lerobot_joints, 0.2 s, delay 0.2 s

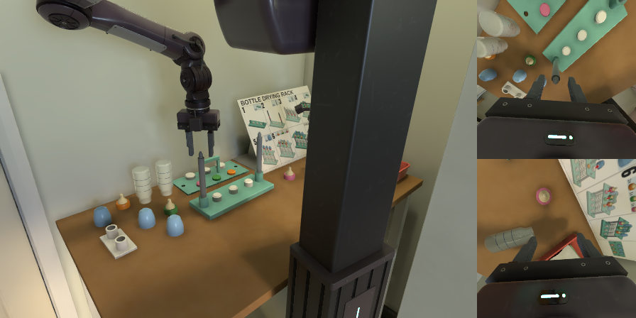R joints -17 -8 32 102 -22 -68 -81, 364 -366 129, 25 -3 -97, 91 -33 25, 81. L joints 72 28 -108 104 -67 -22 127, 355 80 204, 0 0 -100, -61 -80 0, 47. Torso joints 944. Base. Camera -421 395 556, 79 -45 -41, -50 -87 -1
{"right_j1.pos": -16.8, "right_j2.pos": -8.5, "right_j3.pos": 31.9, "right_j4.pos": 102.0, "right_j5.pos": -22.4, "right_j6.pos": -68.4, "right_j7.pos": -81.0, "right_grip.pos": 74, "left_j1.pos": 71.9, "left_j2.pos": 27.8, "left_j3.pos": -108.5, "left_j4.pos": 103.9, "left_j5.pos": -66.9, "left_j6.pos": -22.1, "left_j7.pos": 126.9, "left_grip.pos": 43, "t1.pos": 944.0, "forward.pos": 0.0, "left.pos": 0.0, "turn_left.pos": 0.0}

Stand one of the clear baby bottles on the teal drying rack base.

{"right_j1.pos": -22.7, "right_j2.pos": -6.6, "right_j3.pos": 29.0, "right_j4.pos": 103.3, "right_j5.pos": -22.2, "right_j6.pos": -59.9, "right_j7.pos": -70.3, "right_grip.pos": 74, "left_j1.pos": 74.5, "left_j2.pos": 28.0, "left_j3.pos": -108.4, "left_j4.pos": 105.9, "left_j5.pos": -68.4, "left_j6.pos": -20.2, "left_j7.pos": 129.0, "left_grip.pos": 46, "t1.pos": 944.4, "forward.pos": 0.0, "left.pos": 0.0, "turn_left.pos": 0.0}
